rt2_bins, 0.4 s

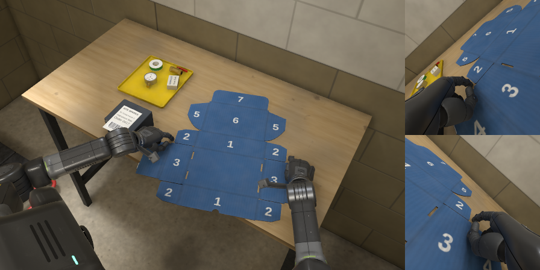R 726 -130 849, 28 9 -96, 91 30 30, 0, tips 33 78 95, 28 111 121, 5 40 64, -10 38 59, -22 38 54. L 576 288 858, 15 0 -99, -99 -1 -15, 0, tips 32 -78 94, 28 -111 121, 6 -40 64, -9 -38 59, -22 -37 55. Base. Camera 5 -254 1870, 54 35 -77, 54 -84 0

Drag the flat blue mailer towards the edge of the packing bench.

0 112 120 128 128 128 130 255 128 128 128 128 128 128 128 128 128 128 128 128 128 128 128 126 120 128 127 128 126 255 128 128 128 128 128 128 128 128 128 128 128 128 128 128 128 128 128 128
